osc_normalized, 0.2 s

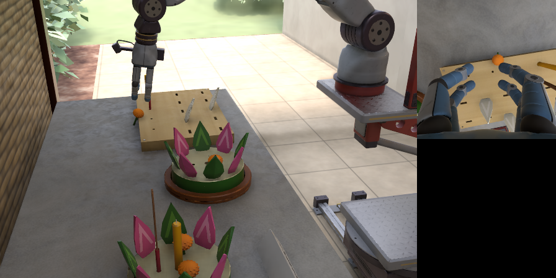R 1013 80 947, 15 -10 -98, -12 -99 9, 44, tips 18 -30 146, 18 30 146, -18 30 146, -18 -30 147. Base. Camera 1037 1342 1379, -15 -89 -43, -98 18 -2

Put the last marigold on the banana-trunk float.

[0.056, -0.133, -0.040, 0.031, -0.058, -0.367, 0.30, 0.000, 0.000, 0.000, 0.000, 0.000, 0.000, 0.000, 0.000, 0.000, 0.000, 0.000, 0.000, 0.000, 0.000, 0.000]
